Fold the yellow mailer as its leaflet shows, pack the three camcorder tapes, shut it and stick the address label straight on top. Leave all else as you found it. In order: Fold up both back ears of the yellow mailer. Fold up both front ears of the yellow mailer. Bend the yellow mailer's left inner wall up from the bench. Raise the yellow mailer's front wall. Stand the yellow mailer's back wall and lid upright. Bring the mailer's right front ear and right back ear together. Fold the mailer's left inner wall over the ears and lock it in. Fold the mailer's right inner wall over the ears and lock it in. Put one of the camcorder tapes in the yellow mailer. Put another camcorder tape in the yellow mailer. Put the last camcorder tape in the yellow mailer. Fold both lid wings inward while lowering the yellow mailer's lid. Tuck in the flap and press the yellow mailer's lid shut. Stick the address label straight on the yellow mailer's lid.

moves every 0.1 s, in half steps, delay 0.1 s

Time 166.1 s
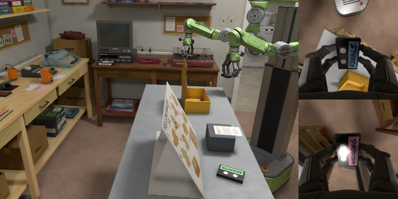C523 R591625775499600500566500575052t519466646i518534646m482534647r482466646e655577734 L635625643500600500536500407053t519533646i518465646m482465646r482534646e708584633

B533566430
B533566429
B533566428
B532566429
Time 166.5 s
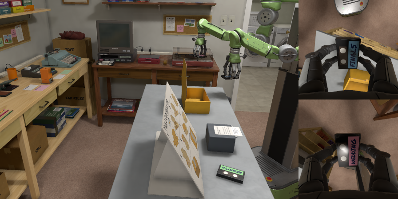C523 R613625773499600500578500562052t519466646i518534646m482534647r482466646e671577720 L633625635500600500519500402053t519533646i518465646m482465646r482534646e702584609

B532565431
B531563433
B530561435
B528558438
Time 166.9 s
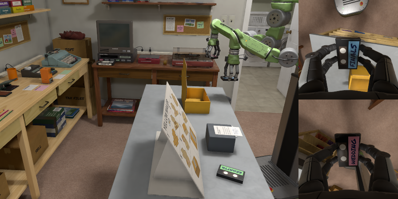C523 R638625766499600500590500545052t519466646i518534646m482534647r482466646e684577702 L629625627500600500498500400053t519533646i518465646m482465646r482534646e691584588

B527554442
B525551446
B522547450
B519542455
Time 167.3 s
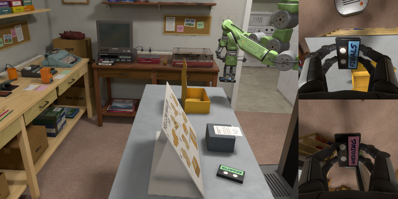C523 R657625757500600500596500529052t519466646i518534646m482534647r482466646e691577687 L624625621500600500481500402053t519533646i518465646m482465646r482534646e679584572

B517537460
B515532467
B512527472
B509521478
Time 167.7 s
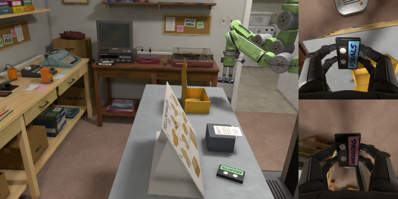C523 R668625749500600501598500518052t519466646i518534646m482534647r482466646e694577676 L620625618500600500470500405053t519533646i518465646m482465646r482534646e671584564

B506515484
B504509491
hold
hold
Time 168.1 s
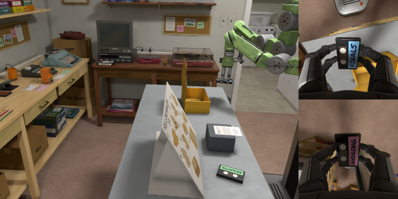C523 R672625745500600501599500514052t519466646i518534646m482534647r482466646e695577673 L619625616500600500466500406053t519533646i518465646m482465646r482534646e668584561

hold
hold
hold
hold
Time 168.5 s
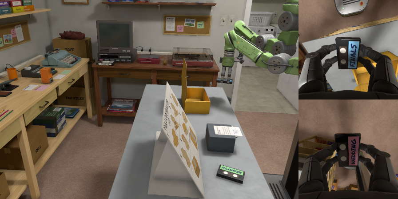C523 R672625746500600500599500514052t519466646i518534646m482534647r482466646e695577673 L619625617500600500466500406053t519533646i518465646m482465646r482534646e668584561

hold
hold
hold
R486498480500476500500 L477500487500494500500
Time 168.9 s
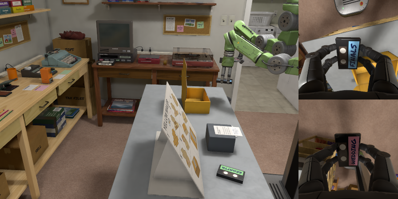C523 R672625746500600501599500514052t519466646i518534646m482534647r482466646e695577673 L619625617500600500466500406053t519533646i518465646m482465646r482534646e668584561

R466500457500448500500 L448504475500490500500e472490502
R448500435500424500500 L419508462500486500500e459486498
R435500423500410500500e490512478 L404510454501482501500e446492500
R430500419500404500500 L395510452501478501500
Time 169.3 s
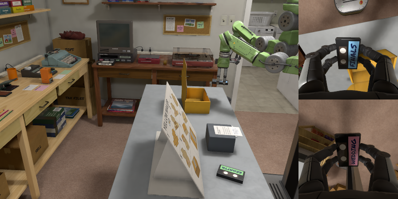C523 R662626734500600500580500560052t519466646i518534646m482534647r482466646e692581664 L603627610501600500476500403053t519533646i518465646m482465646r482534646e659582561

R433500419500402500500 L396508455500478503500
R435502420500400500500t499517496i501474492m501474492 L398508455500480503500
R436502421499400499500 L401508455500480503500
R435502420499402499500 L414506461500484503500
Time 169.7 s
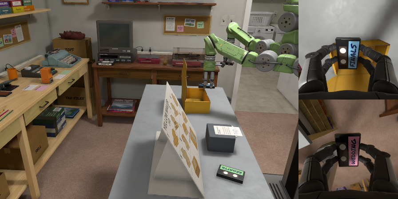C523 R649626719500600501527499596052t518466646i518534646m482534646r482466646e689584655 L583629602501600500489500401053t519533646i518465646m482465646r482534646e645579561

R433502419497402500500 L434504468500488503500
R433502419497402500500 L464502481500492503500
R435502420500402500500
R435502420499402501500
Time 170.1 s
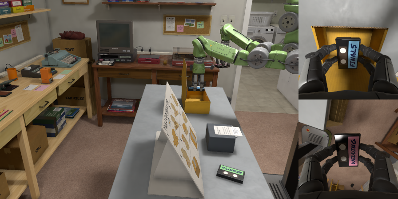C523 R634627703500600501456499590052t518466646i518534646m482534646r482466646e686587649 L571631597501600500497500400053t519533646i518465646m482465646r482534646e639576560

R435500420497402500500e476500481
R433500419499402499500e473492482
R432502417500400500500e471492482
R433502419499402501500e469496483
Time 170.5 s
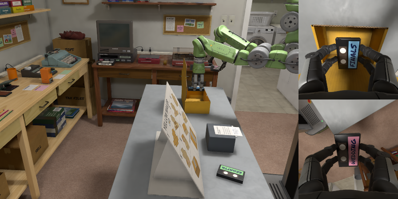C523 R620628686501600501407500537052t518466646i518534646m482534646r482466646e681587644 L572630597500600500497500400053t519533646i518465646m482465646r482534646e639576560

R435500420499402501500e465494485
R435500420499402501500
R435500420499402501500
R435502420500402500500
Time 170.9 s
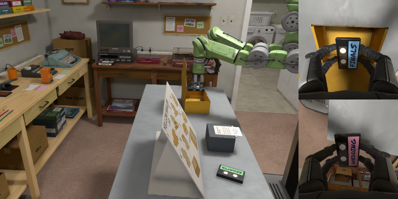C523 R605628669500600500406500466052t518466646i518534646m482534646r482466646e673586641 L571630597500600500497500400053t519533646i518465646m482465646r482534646e639576560

R435500423500404500500
R445500432499418501500
R459500447499436501500
R480498471499464501500
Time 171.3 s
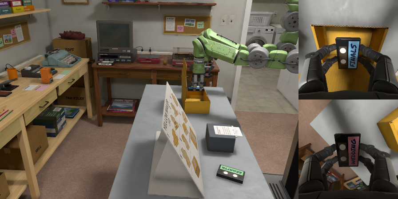C523 R591629654501600500446500416052t518466646i518534646m482534646r482466646e663587637 L571631597500600500497500400053t519533646i518465646m482465646r482534646e639576560

R495496490
hold
hold
hold
